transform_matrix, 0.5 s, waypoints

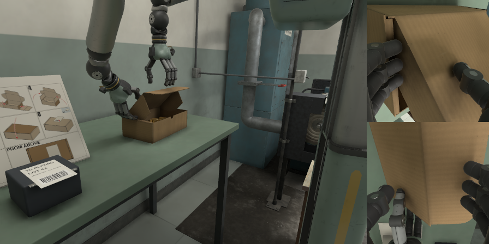R 540 -126 235, 0 -1 -100, -99 13 0, 80, tips 0 -50 145, 23 48 147, 0 48 146, -23 48 147. L 612 -46 127, -11 -70 -71, -9 -70 71, 59, tips 0 39 145, 23 -37 146, 0 -37 146, -23 -38 146. Base. Camera 75 722 336, 37 -89 -28, -92 -39 2
right matrix: -0.133 -0.991 -0.003 0.540 -0.991 0.133 -0.008 -0.126 0.009 0.002 -1.000 0.235; gripper: 0.080; thumb: 0.000 -0.050 0.145; index: 0.023 0.048 0.147; middle: 0.000 0.048 0.146; ring: -0.023 0.048 0.147
left matrix: 0.990 -0.093 -0.107 0.612 -0.141 -0.702 -0.698 -0.046 -0.010 0.706 -0.708 0.127; gripper: 0.059; thumb: 0.000 0.039 0.145; index: 0.023 -0.037 0.146; middle: 0.000 -0.037 0.146; ring: -0.023 -0.038 0.146
base: 0.000 0.000 0.000

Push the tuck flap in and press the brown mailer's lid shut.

right matrix: -0.131 -0.991 -0.001 0.539 -0.991 0.131 -0.003 -0.127 0.003 0.000 -1.000 0.218; thumb: 0.000 -0.050 0.144; index: 0.023 0.048 0.146; ring: -0.023 0.049 0.147
left matrix: 0.990 -0.093 -0.108 0.612 -0.142 -0.701 -0.699 -0.047 -0.011 0.707 -0.707 0.122; gripper: 0.060; thumb: 0.000 0.035 0.144; index: 0.023 -0.043 0.148; middle: 0.000 -0.042 0.147; ring: -0.023 -0.040 0.147
